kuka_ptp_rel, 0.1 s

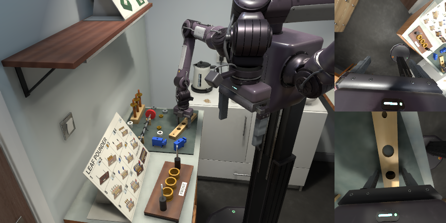R joints 54 94 -126 104 -17 -11 59, 147 -475 24, 0 1 -100, -54 84 0, 65. L joints -12 147 29 101 -83 55 126, 432 298 575, 0 0 -100, 0 -100 0, 110. Torso joints 943. Base. Camera 796 682 930, -36 -77 -52, -89 45 -4

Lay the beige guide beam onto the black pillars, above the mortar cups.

R: PTP_REL {A1 0.03, A2 0.04, A3 0.05, A4 0.07, A5 -0.08, A6 -0.04, A7 0.01}
R: GRIP(35.5)
